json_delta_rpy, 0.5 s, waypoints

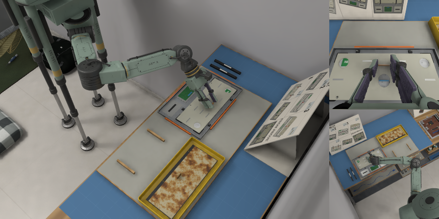R 858 188 49, 64 8 -77, 12 -99 0, 31. Camera 1366 -527 1165, -44 39 -80, 69 72 -3

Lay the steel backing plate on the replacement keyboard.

{"arm": {"position": {"x": 0.0, "y": 0.2, "z": -3.1}, "grip": 0.39}}
